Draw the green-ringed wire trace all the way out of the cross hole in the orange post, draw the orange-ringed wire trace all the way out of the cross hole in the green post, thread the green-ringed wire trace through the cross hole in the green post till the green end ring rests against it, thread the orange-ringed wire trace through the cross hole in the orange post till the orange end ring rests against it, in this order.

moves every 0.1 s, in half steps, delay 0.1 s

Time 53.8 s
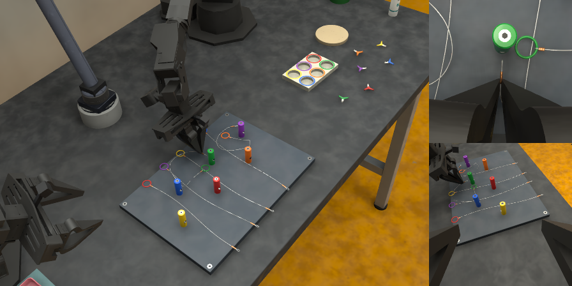C547 R439661361565557550558506419066 L474706429520596481434499425001

hold
hold
hold
hold
hold
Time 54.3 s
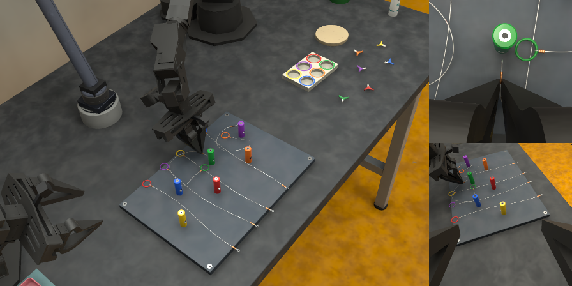C547 R439661361565557550558506419066 L474706429520596481434499425001

hold
hold
hold
hold
hold
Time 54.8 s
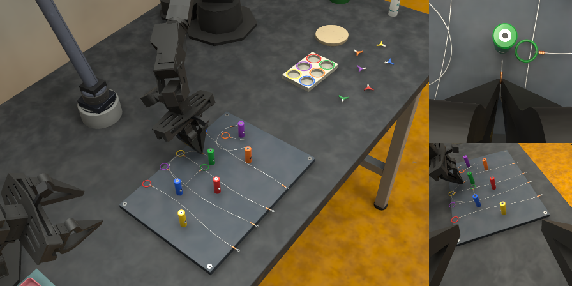C547 R439661361565557550558506419066 L474706429520596481434499425001

hold
hold
hold
hold
hold
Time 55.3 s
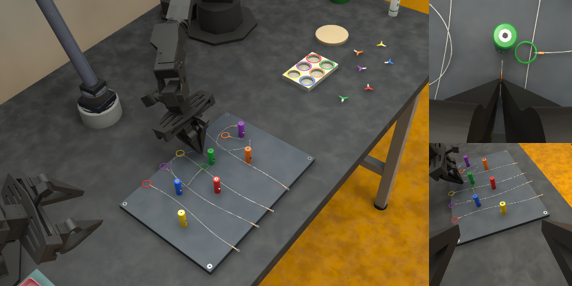C547 R439661361565557550558506419066 L474706429520596481434499425001

hold
hold
hold
hold
hold
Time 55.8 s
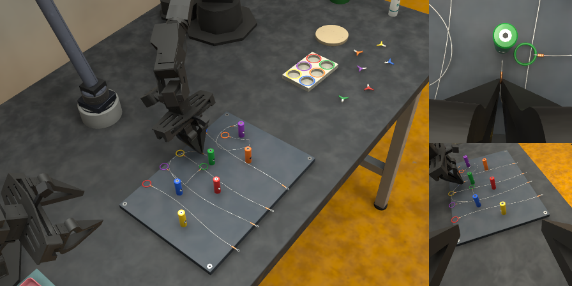C547 R439661361565557550558506419066 L474706429520596481434499425001

hold
hold
hold
hold
hold
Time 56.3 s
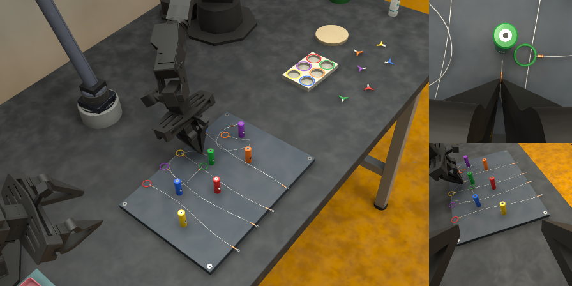C547 R439661361565557550558506419066 L474706429520596481434499425001

hold
hold
hold
hold
hold
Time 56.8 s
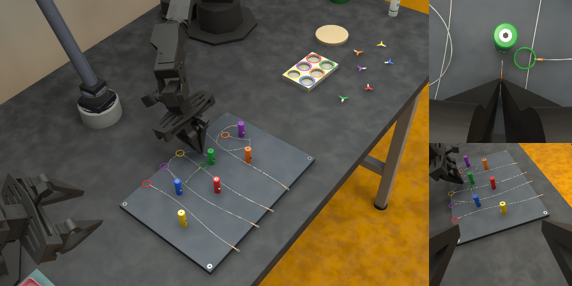C547 R439661361565557550558506419066 L474706429520596481434499425001

hold
hold
hold
hold
hold
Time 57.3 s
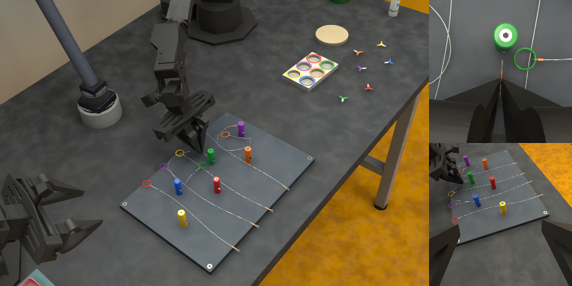C547 R439661361565557550558506419066 L474706429520596481434499425001

hold
hold
hold
hold
hold
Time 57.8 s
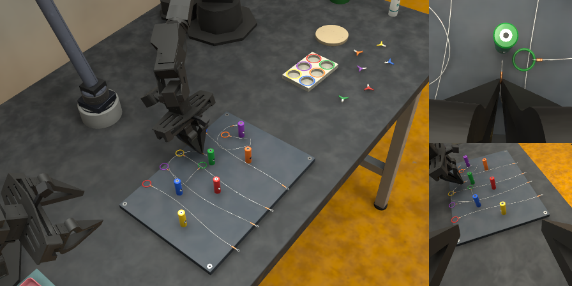C547 R439661361565557550558506419066 L475706429520596481434499425001

hold
hold
L504482489498500503500
L507478483500500509500
L512476475
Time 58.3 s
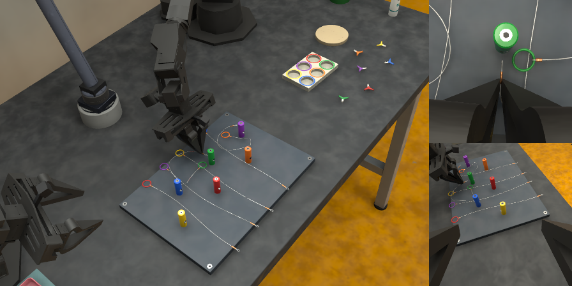C547 R439661361565557550558506419066 L474706429519596481434499425001

L519474470
L522476469
L521478471
L516478475
L511478481495500502525
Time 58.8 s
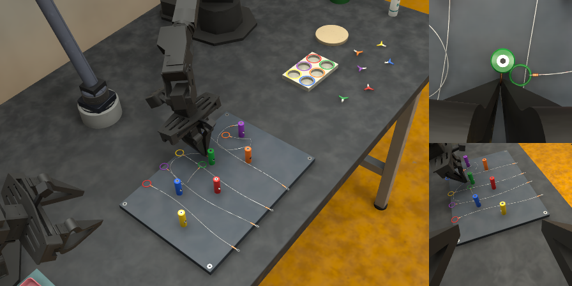C547 R439661361565557550558506419066 L477705427516597483434498425001

hold
hold
hold
hold
hold
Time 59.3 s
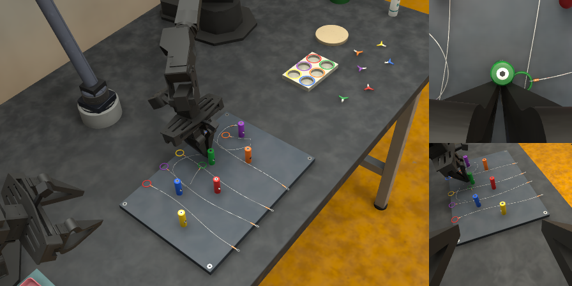C547 R439661361565557550558506419066 L478705426516597484434498425005

hold
hold
L501476487
L492462486493500501500
L483448486489500499500
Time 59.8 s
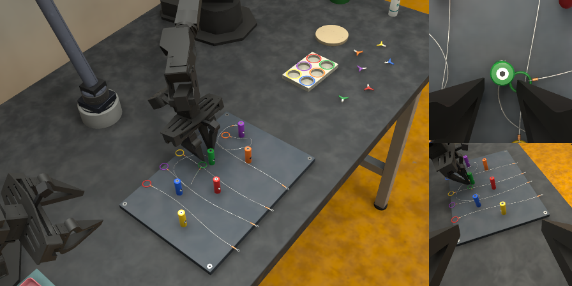C547 R439661361565557550558506419066 L478705426516597484434498425026

L474450492483500490500
L466454499476500482500
L467456502477502485500
hold
hold
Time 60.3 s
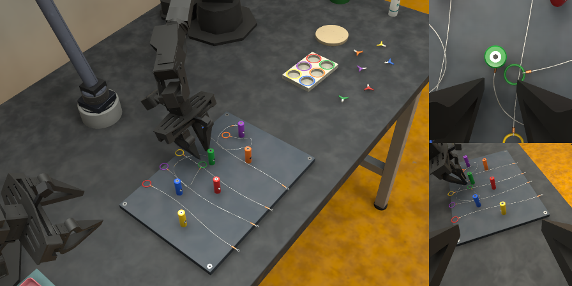C547 R439661361565557550558506419066 L475704426523595479435499424026

hold
hold
hold
hold
hold
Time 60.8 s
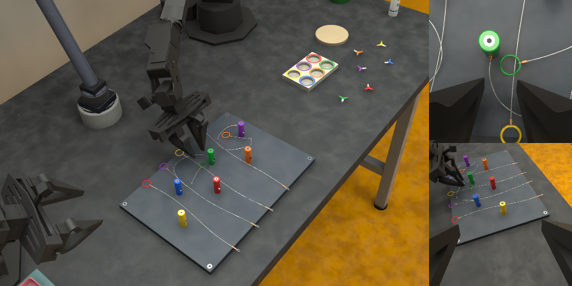C547 R439661361565557550558506419066 L474704427525594477433499425026

hold
hold
hold
hold
L499470493490482501491
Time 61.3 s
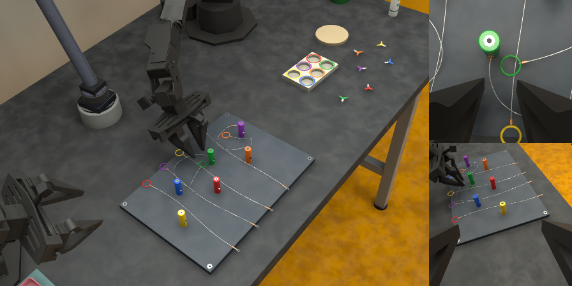C547 R439661361565557550558506419066 L474704427525594477433499425026

L498482495490468501486
L497488496493460501500
L493496496493462501500
L492498493496468500500
L493498492493474501500
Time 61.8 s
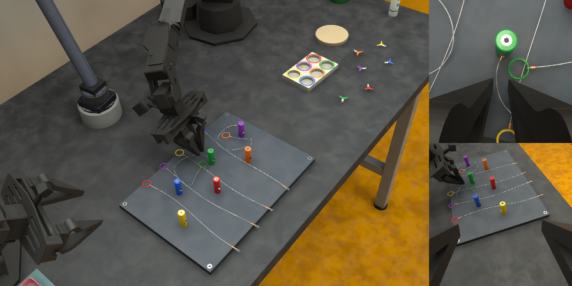C547 R439661361565557550558506419066 L474705428529594481449498414012

L494494490493482501500
hold
hold
hold
hold
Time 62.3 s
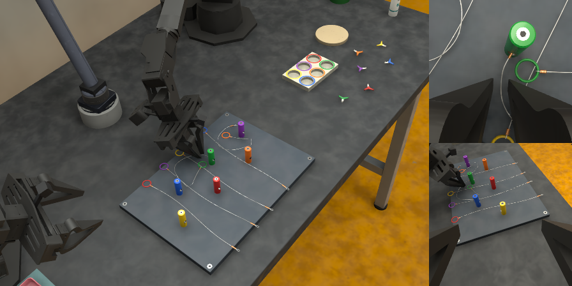C547 R439661361565557550558506419066 L474708429531594484461498408012

L492478486495500502488
hold
hold
L492480489
hold
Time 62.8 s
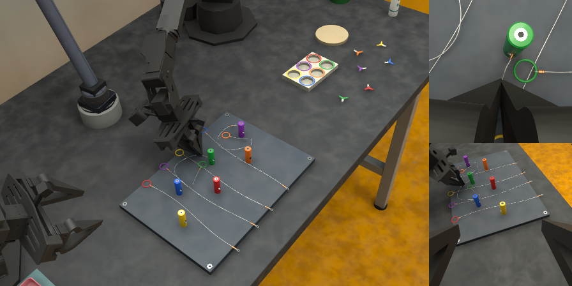C547 R439661361565557550558506419066 L474708428531594484461498408000

hold
L500474488495510502500
L509462489493524501500
L516454484494532503500
L524446477495532509500
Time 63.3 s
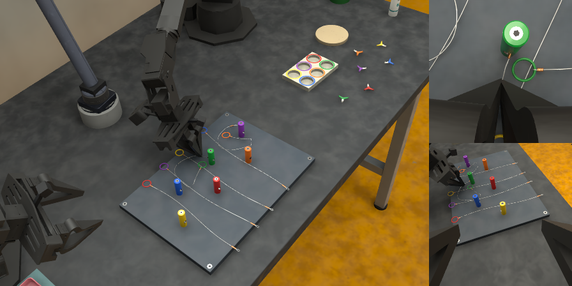C547 R439661361565557550558506419066 L474708428531594483456498410000

L529450473498526512500
L528466475501524514500
L520470472501518514500
L510474478499512511500
hold
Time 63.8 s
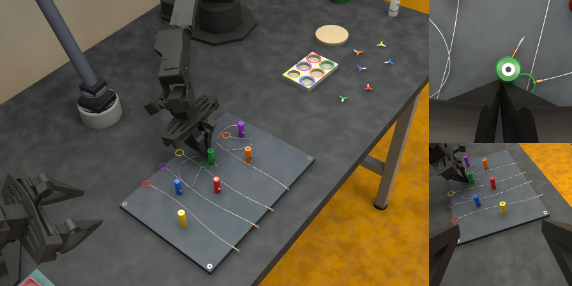C547 R439661361565557550558506419066 L478706426521596483439499421000

hold
hold
hold
hold
hold
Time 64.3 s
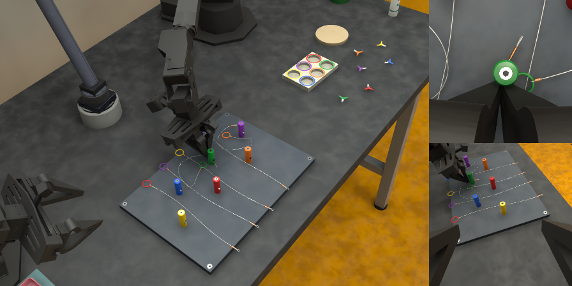C547 R439661361565557550558506419066 L478706426518597484437499422000

L505478482
hold
hold
hold
L505478482493500501526
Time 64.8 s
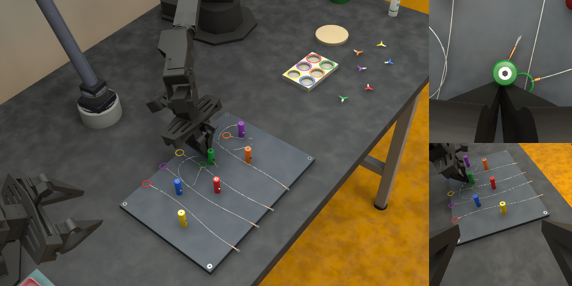C547 R439661361565557550558506419066 L478706426518597484437499422000

hold
hold
L506478485
hold
hold
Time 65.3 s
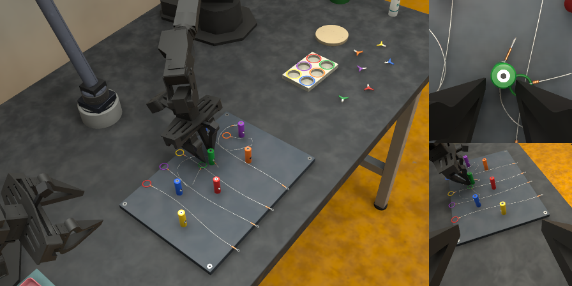C547 R439661361565557550558506419066 L478706426518597484438498422026

hold
L508478486496502503500
L510478487501504510500
L515478486510504519500
L519476483516506529500
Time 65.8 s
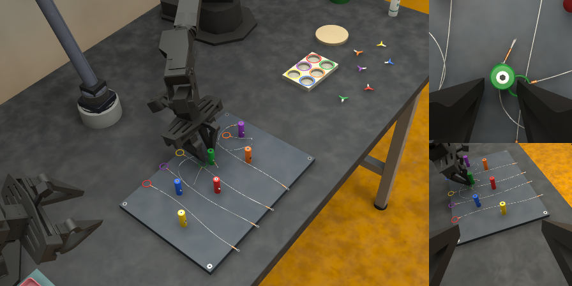C547 R439661361565557550558506419066 L479706426517597484436498423026

L521476475521506537500
L523478467519504543500
L521480463518504542500
L518482464512502536500
L512482470506502526500
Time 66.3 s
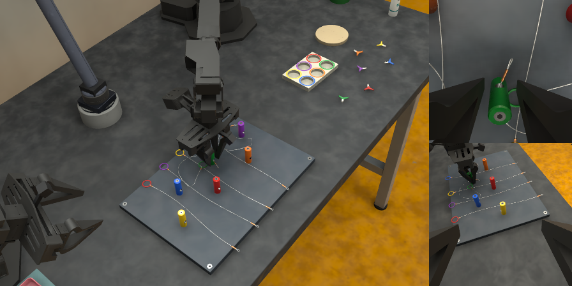C547 R439661361565557550558506419066 L482706423493600499434495425026

hold
L500478484498502508500
hold
hold
L500478491495500502474
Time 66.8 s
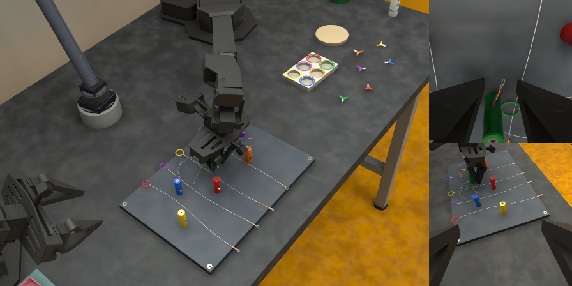C547 R439661361565557550558506419066 L483707420482598505434492425026

L502478492493500501500
hold
hold
hold
hold
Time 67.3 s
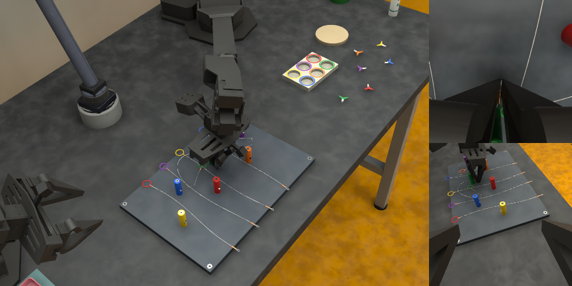C547 R439661361565557550558506419066 L483708420482598505434492425001

hold
hold
hold
hold
hold
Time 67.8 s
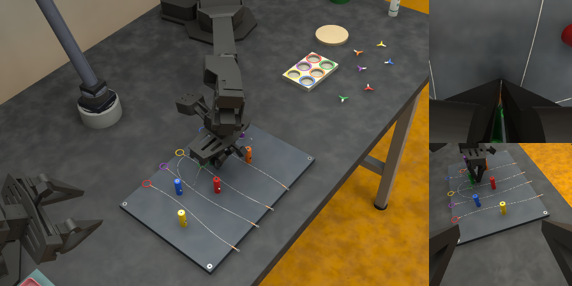C547 R439661361565557550558506419066 L483708420482598505434492425001

hold
hold
hold
hold
hold
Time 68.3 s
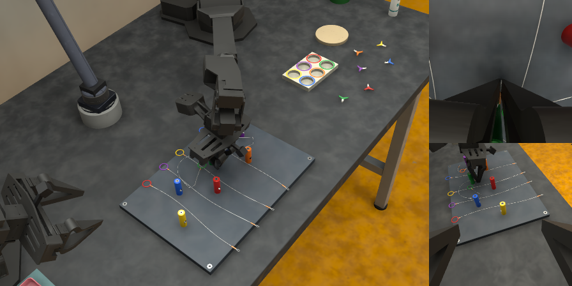C547 R439661361565557550558506419066 L483708420482598505434492425001

hold
hold
hold
hold
hold
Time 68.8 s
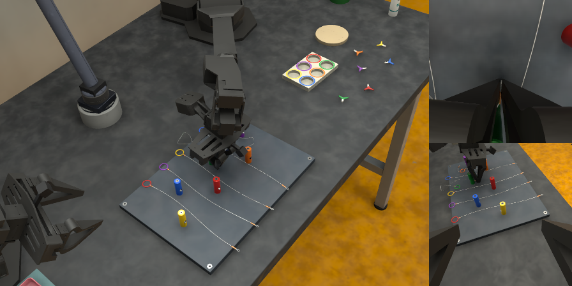C547 R439661361565557550558506419066 L483708420482598505434492425001

hold
hold
hold
hold
hold
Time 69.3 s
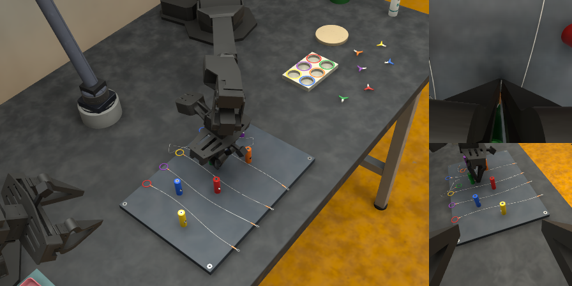C547 R439661361565557550558506419066 L483708420482598505434492425001

hold
hold
hold
hold
hold
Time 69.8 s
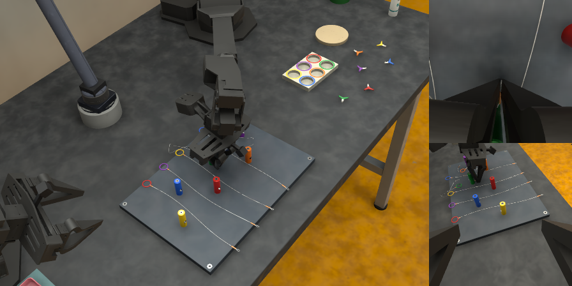C547 R439661361565557550558506419066 L483708420482598505434492425001

hold
hold
hold
hold
hold
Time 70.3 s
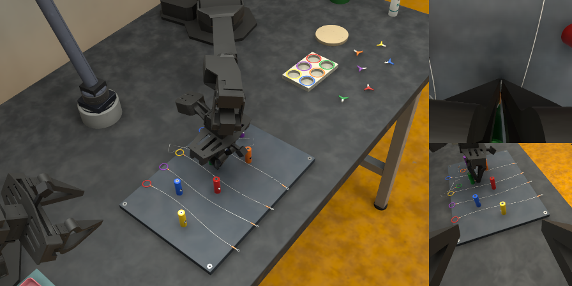C547 R439661361565557550558506419066 L483708420482598505434492425001

hold
hold
hold
hold
hold
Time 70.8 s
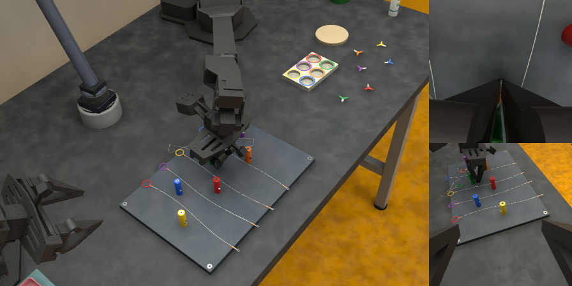C547 R439661361565557550558506419066 L483708420482598505434492425001

hold
hold
hold
hold
hold
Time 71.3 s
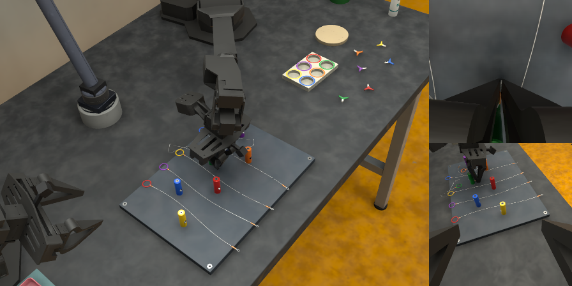C547 R439661361565557550558506419066 L483708420482598505434492425001

L500470491
L498466487490506497500
L495462484488512493500
L494454478482522487500
L489450478479532484500
L489448478477540480500
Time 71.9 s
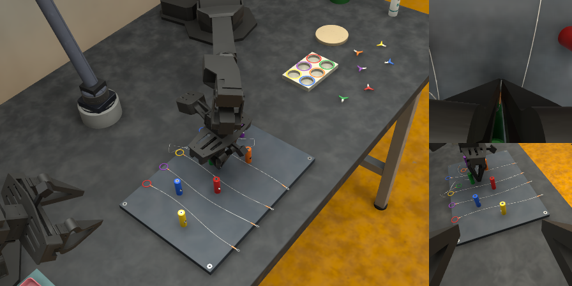C547 R439661361565557550558506419066 L484707419485599504431492428001

L494444478475542479500
L497438477472544480500
L498436478471544482500
L498436478470544481500
L498436478469542482500
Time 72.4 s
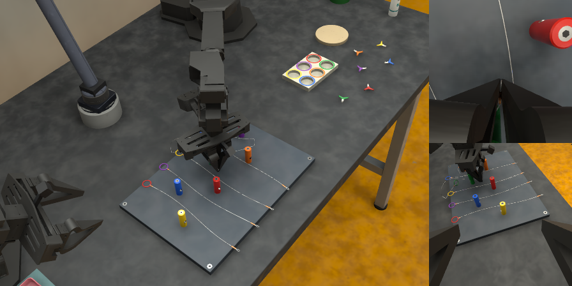C547 R439661361565557550558506419066 L484706417498600497413496451001

L497434477466540483500
L498432476464536487500
L498428476460530489500
L495426476458524490500
L492422477455520491500
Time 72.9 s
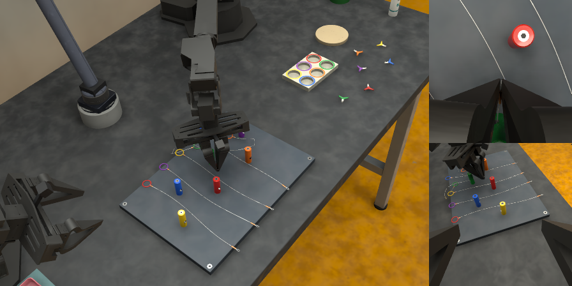C547 R439661361565557550558506419066 L485702414505598480403500476001

L489422475454520492500
L485422473453518494500
L486426472455516495500
L487430470458510497500
L486436467463506497500
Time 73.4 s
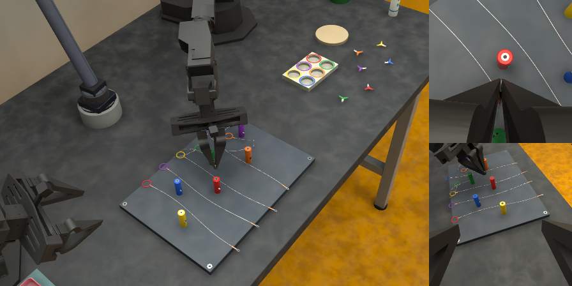C547 R439661361565557550558506419066 L484696410507589456401501487001

L487448463469504498500
L486458460472502500500
L486460460473502499500
L489464459475502500500
L494470458480502498500
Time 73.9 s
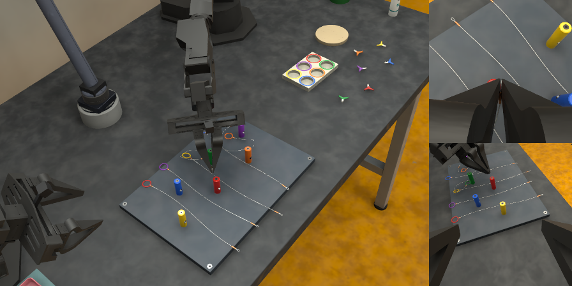C547 R439661361565557550558506419066 L483693404507580441401501489001

L500476454483500497500
L507474451487500499500
L509476448
L511476449
L516476452
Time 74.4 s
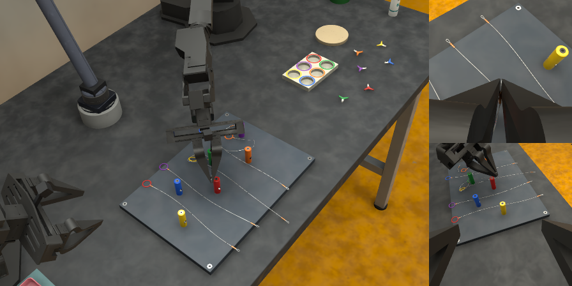C547 R439661361565557550558506419066 L483693397507576435400501490001

L515474460
L513470468
hold
L507468483
hold
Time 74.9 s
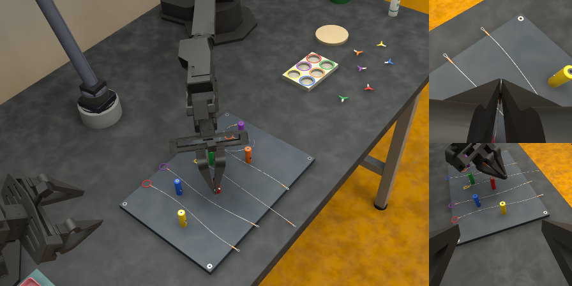C547 R439661361565557550558506419066 L484694392507576436401501490001

hold
hold
hold
hold
hold
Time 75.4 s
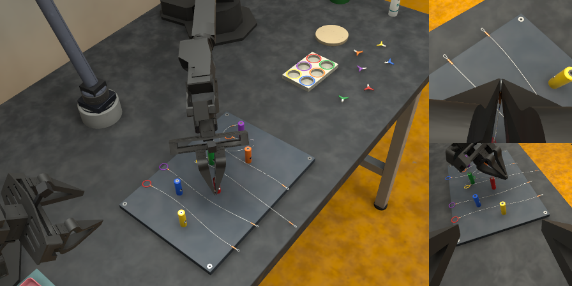C547 R439661361565557550558506419066 L484694392507576436401501490001

hold
hold
hold
hold
hold
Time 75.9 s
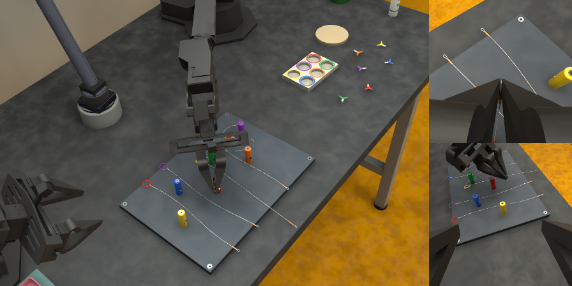C547 R439661361565557550558506419066 L484694392507576436401501490001

hold
hold
hold
hold
hold
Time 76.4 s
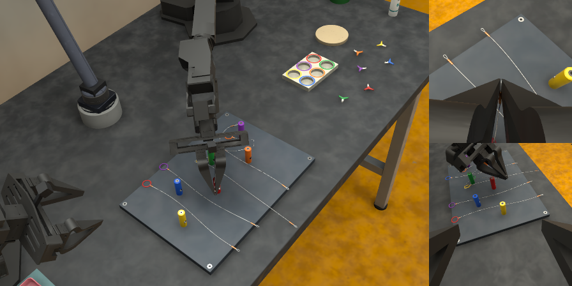C547 R439661361565557550558506419066 L484694392507576436401501490001

hold
hold
hold
hold
hold
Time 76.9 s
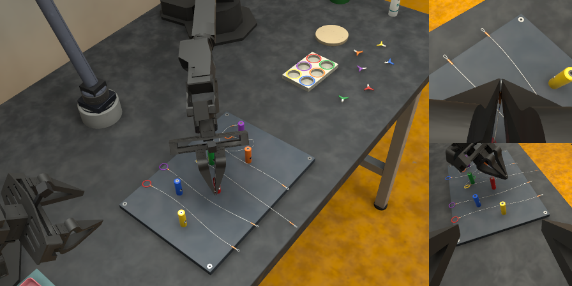C547 R439661361565557550558506419066 L484694392507576436401501490001

hold
hold
hold
hold
hold
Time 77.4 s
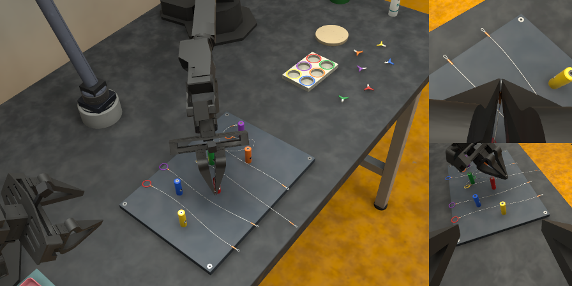C547 R439661361565557550558506419066 L484694392507576436401501490001

hold
hold
hold
hold
hold
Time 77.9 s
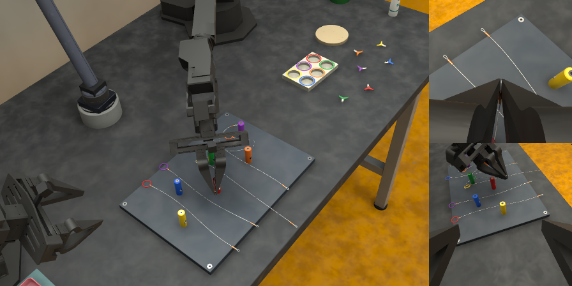C547 R439661361565557550558506419066 L484694392507576436401501490001

hold
hold
hold
hold
hold
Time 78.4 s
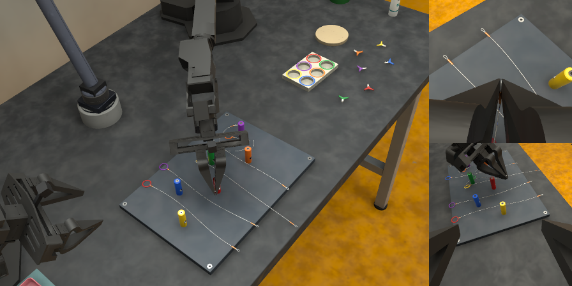C547 R439661361565557550558506419066 L484694392507576436401501490001

hold
hold
hold
hold
hold
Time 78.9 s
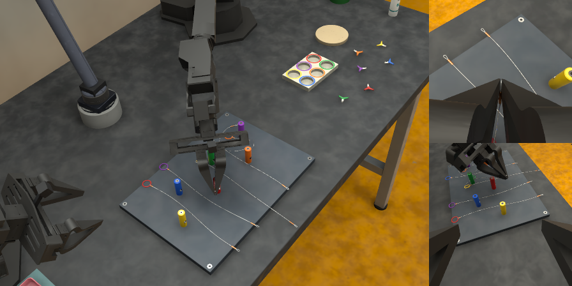C547 R439661361565557550558506419066 L484694392507576436401501490001

hold
hold
hold
L507474492497498501500
L513480493501494503500
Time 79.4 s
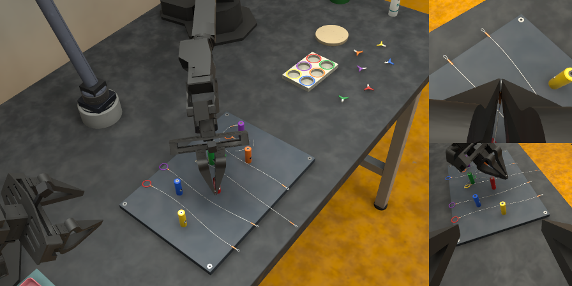C547 R439661361565557550558506419066 L484694392507576436401501490001

L522488494509490505500
L534492492515486506500
L540498490520484509500
L543502490521484512500
L533504491518488517500
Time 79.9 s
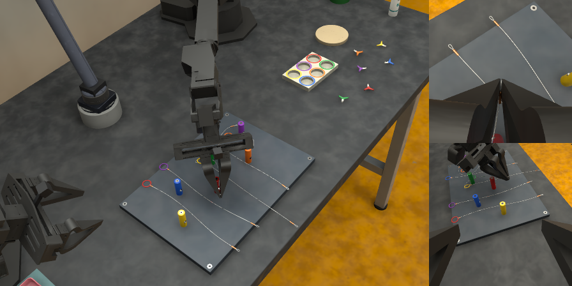C547 R439661361565557550558506419066 L487698392508583444401500485001

L523504492512492520500
L511502492506496522500
L503498490499498522500
L499492490496500519500
L497486489495500513500
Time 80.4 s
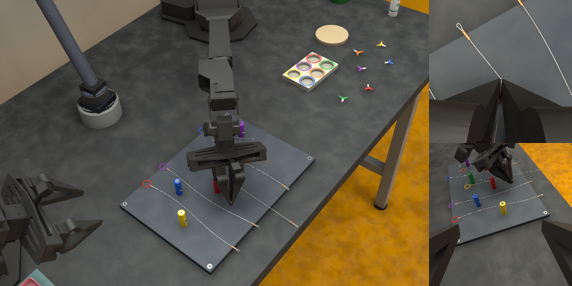C547 R439661361565557550558506419066 L491705392499590456403488478001

hold
L500474488494500503521
hold
hold
hold
